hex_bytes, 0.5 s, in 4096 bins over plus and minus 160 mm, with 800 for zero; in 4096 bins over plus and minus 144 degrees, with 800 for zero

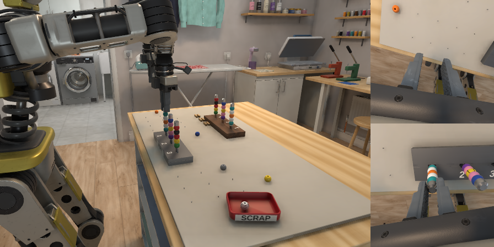R -73 255 890, 0 100 0, 48 0 -88, 15. L -145 196 1119, 0 100 0, 38 0 -93, 30. Base. Camera 1213, 0 33 94, 100 0 0

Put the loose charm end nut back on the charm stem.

8017FE8027FD800B89FEE800800800800800800B96800800800
